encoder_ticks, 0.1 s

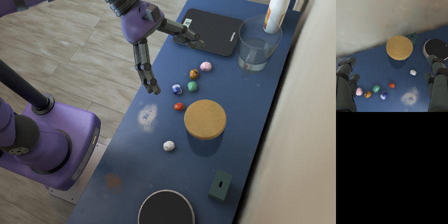R joints -37 4 13 94 136 -71 -6, 479 237 273, 64 -25 -73, -38 -92 -2, 126, tips 18 -74 147, 18 74 147, -18 74 147, -18 -74 147. Torso joints 352. Camera 635 -64 755, -25 35 -90, 93 33 -12
1631,2096,2200,3120,3595,1237,1976,126,18,-74,147,18,74,147,-18,74,147,-18,-74,147,352

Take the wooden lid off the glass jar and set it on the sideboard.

1630,2096,2198,3106,3598,1227,1966,126,18,-74,147,18,74,147,-18,74,147,-18,-74,147,327
